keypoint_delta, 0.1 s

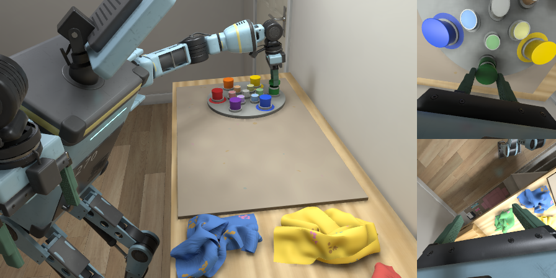R -254 359 366, 0 100 0, 32 0 95, 110. L 240 592 1383, 8 100 0, -2 0 100, 46. Base. Camera 1484, -3 53 85, 100 6 0

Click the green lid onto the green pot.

R500500500 L499508500500500490500500509 B500500500
